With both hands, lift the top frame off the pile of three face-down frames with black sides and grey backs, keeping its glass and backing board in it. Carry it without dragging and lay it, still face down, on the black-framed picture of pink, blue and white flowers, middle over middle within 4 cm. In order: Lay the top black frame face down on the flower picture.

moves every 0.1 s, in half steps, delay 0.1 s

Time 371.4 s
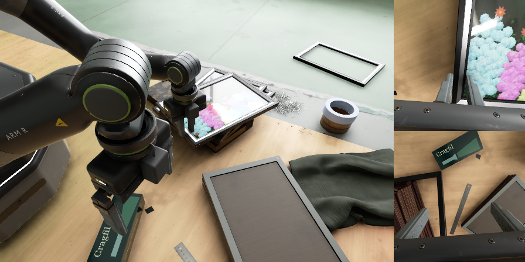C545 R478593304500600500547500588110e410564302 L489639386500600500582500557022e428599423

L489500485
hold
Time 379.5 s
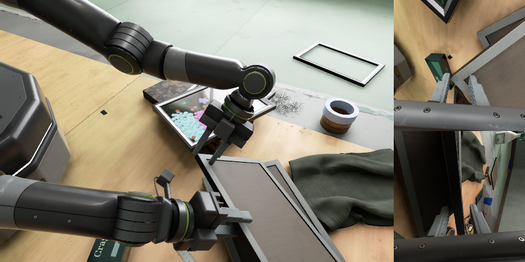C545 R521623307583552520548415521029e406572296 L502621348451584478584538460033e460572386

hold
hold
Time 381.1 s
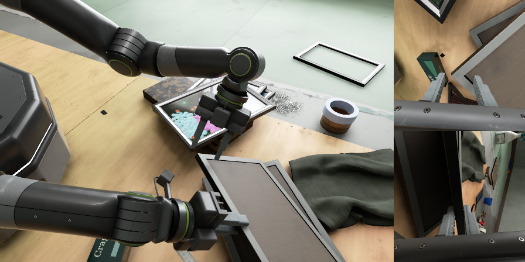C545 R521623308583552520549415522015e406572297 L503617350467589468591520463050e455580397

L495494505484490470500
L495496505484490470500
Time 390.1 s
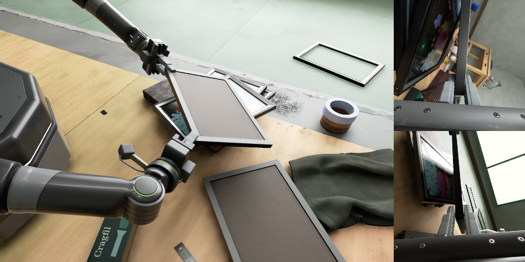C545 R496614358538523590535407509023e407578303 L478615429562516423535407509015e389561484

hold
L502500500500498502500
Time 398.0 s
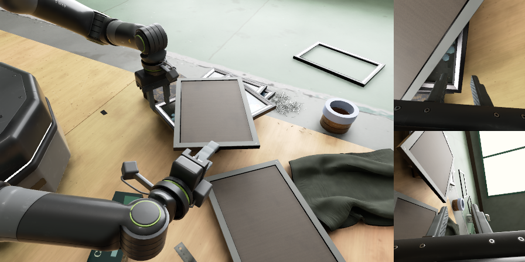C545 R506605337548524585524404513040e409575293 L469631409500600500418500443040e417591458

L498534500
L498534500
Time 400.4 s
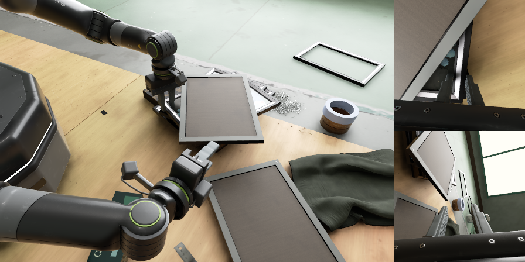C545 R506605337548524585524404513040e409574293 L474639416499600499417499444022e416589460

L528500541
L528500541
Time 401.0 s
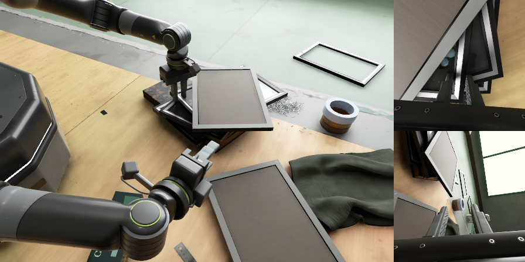C545 R506605338548524585524404513040e409574293 L483639429499600499417499444022e420582464

hold
hold
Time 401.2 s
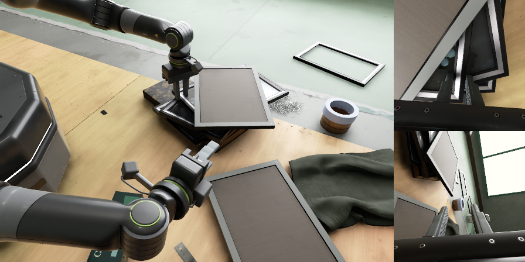C545 R506605338548524585524404513040e409575293 L484639430499600499417499444022e420581465

hold
hold
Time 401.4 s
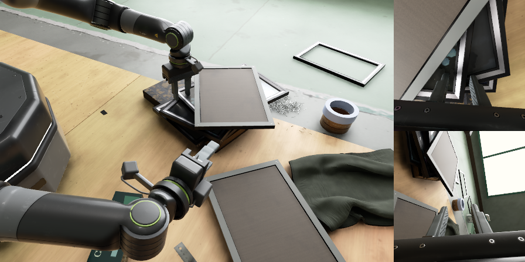C545 R506605338548524585524404513040e409575293 L484639431500600500418500443036e420581465

hold
hold
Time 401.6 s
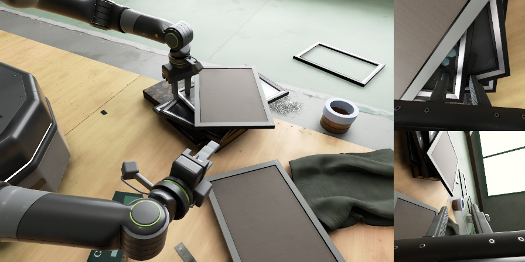C545 R506605338548524585524404513040e409575293 L484639431500600500418500443036e420581465

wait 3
L498502498
hold
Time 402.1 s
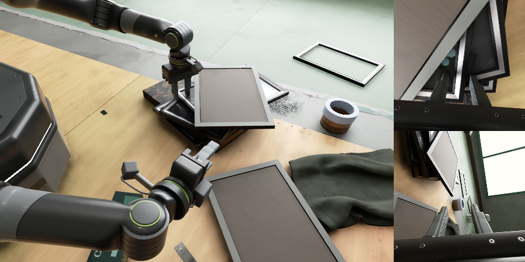C545 R506605337548524585524404513040e409575293 L484639431500600500418500443036e420581465

L500500500
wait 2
R498492500e498496502 L500492500e502490500
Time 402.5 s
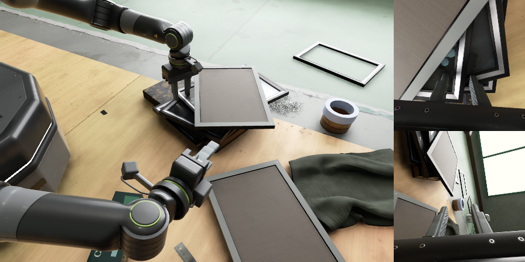C545 R506605337548524585524404513040e409575293 L484639430500600500418500443036e420581465

R498478500e498482502 L500478500e502476500
R500462500e498468502 L500462500e502462500
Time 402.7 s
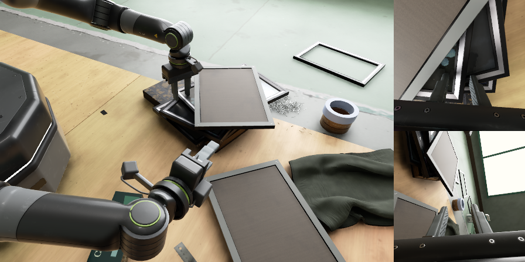C545 R506604337548524585525404513040e408575293 L484638430500600500418500443036e420580465

R500450500e498468502 L500452500e503452505
R500454500e498468502 L500454500e503454503
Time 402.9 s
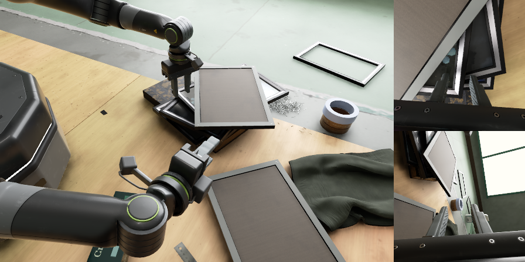C545 R506600337548524584524404513040e408571293 L484634430500600500418500443036e420577465

R498466500e500464502 L500464500e502462500
R498468500e500462500 L498468500e500464498
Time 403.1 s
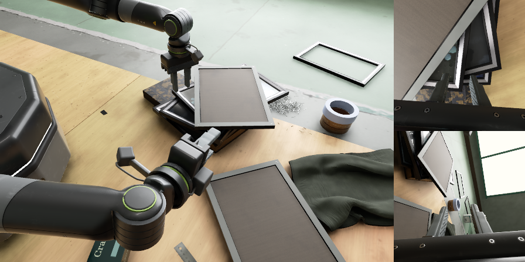C545 R506594337548524584524404513040e408568293 L484628431500600500418500443036e420571466

R500466500e500460500 L498466500e500462498
R500466500e502460500 L500466500e502462498
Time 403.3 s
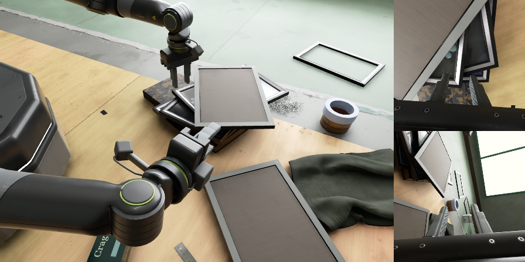C545 R506591337548524585525404513040e408564293 L484625430500600500418500443036e420568465

R498468500e500462500 L500468500e502464498
R498464500e500462500 L500466500e502462498
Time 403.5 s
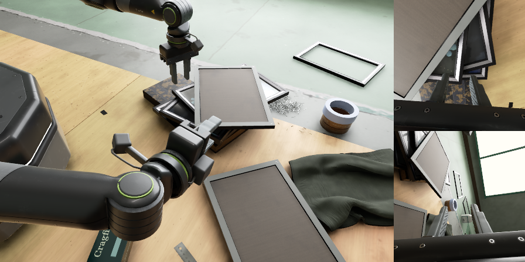C545 R506587337548524584525404513040e408560293 L484621430500600500418500443036e420564465

R500466500e502460500 L500466500e500462498
R500476500e504456499 L500474500e499470496
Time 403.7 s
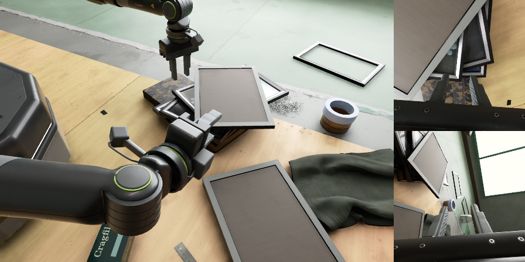C545 R506583337548524585524404513040e408557293 L484617430500600500418500443036e420560465

R498490500e504466499 Le499484494
Re502484500
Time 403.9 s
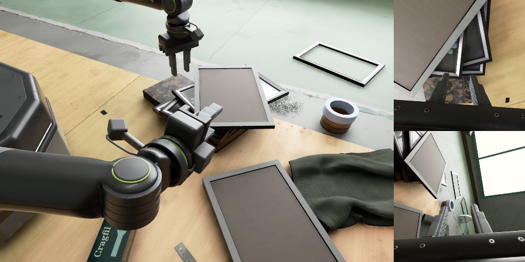C545 R506580337548524584524404513040e408552293 L484614430500600500418500443036e420557465

hold
hold
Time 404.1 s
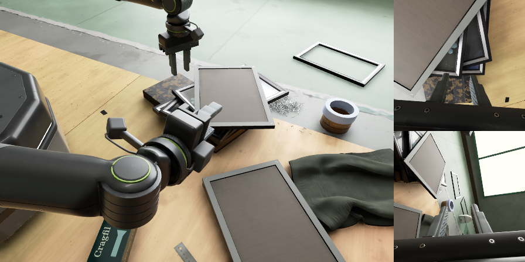C545 R506580337548524584524404513040e408550293 L484614431500600500418500443036e420556464

hold
hold
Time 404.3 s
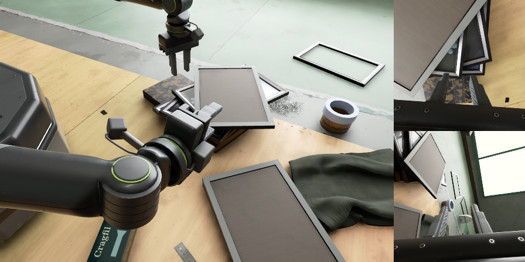C545 R506580337548524584524404513040e408551293 L485614430500600500418500443036e420556465

hold
hold
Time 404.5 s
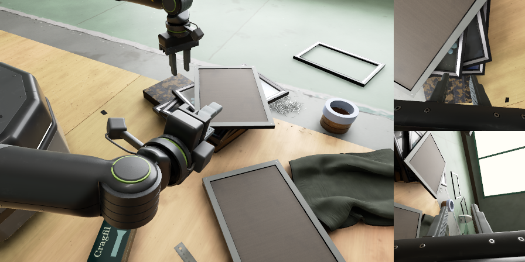C545 R506580337548524585524404513040e408551293 L485614430500600500418500443036e420556465

hold
hold
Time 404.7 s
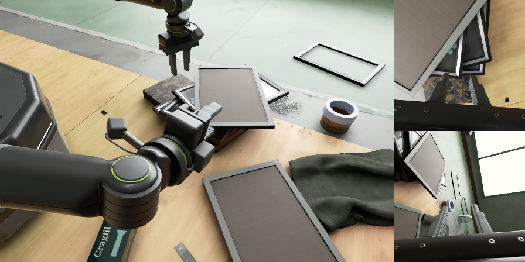C545 R506580337548524585524404513040e408551293 L484614430500600500418500443036e420556465

hold
hold
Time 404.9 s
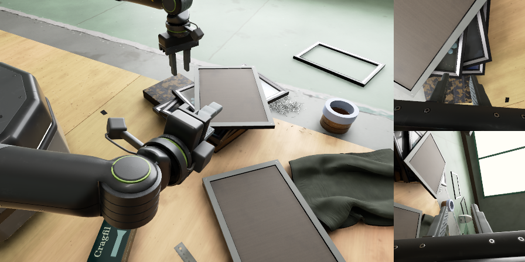C545 R506580337548524585524404513040e408551293 L484614430500600500418500443036e420556465

done
